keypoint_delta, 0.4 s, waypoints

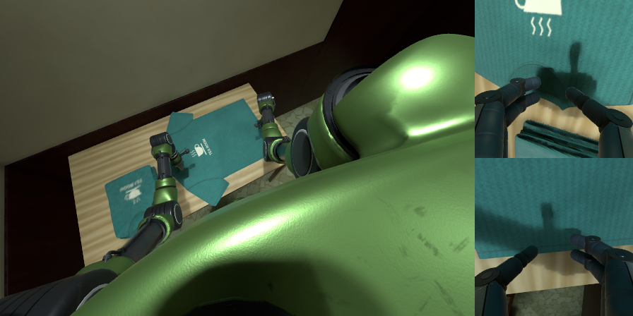R 172 903 549, -4 100 8, -50 -9 86, 43, tips 0 -30 145, 12 30 147, -12 30 147. L -337 878 318, -12 97 20, 48 24 -84, 33, tips 0 24 144, 12 -25 145, -12 -25 145. Base. Camera 975, 0 93 36, 100 0 0

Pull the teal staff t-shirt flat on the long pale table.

R528537478511495477509506487t500499500i500501500m500501500 L492557434534495439523520464t500507502i500495501m500495501
